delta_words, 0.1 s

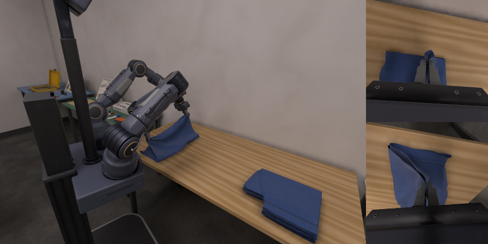R -210 529 1010, 21 94 27, -90 7 43, 3. L 34 484 1318, 39 87 30, 77 -14 -62, 5. Base. Camera 1458, 1 38 92, 100 -2 0

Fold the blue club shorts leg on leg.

R left 6 down 9 away 5 tipnear 1 ccw 8 tipright 3 close 3 L left 12 down 13 away 9 tipnear 2 tipright 3 close 5 B500500500
